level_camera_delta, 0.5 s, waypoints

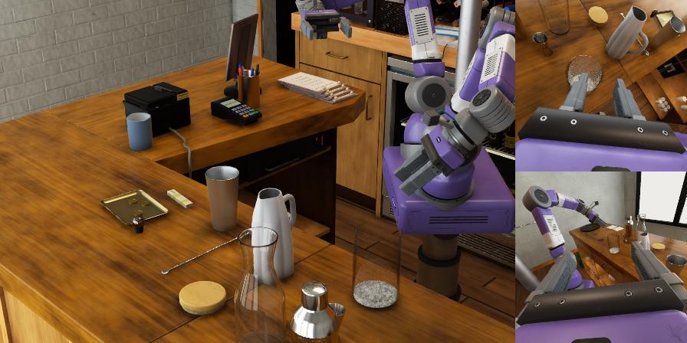R 178 575 2110, 18 7 -98, -98 -2 -18, 94. L 283 718 1489, -72 69 4, -6 -12 99, 43. Camera 983, -1 42 91, 100 2 0

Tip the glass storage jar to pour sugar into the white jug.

R500500500 L482555445493479468497
